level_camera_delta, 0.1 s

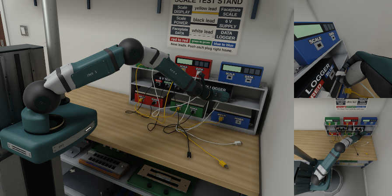R 414 397 1045, 38 46 80, 90 1 -43, 5, tips 16 33 124, 16 60 125, 7 45 64. Base. Camera 584, 2 37 93, 100 -5 0

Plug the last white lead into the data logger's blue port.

R500500501499499500495t501505499i501495499m500500500
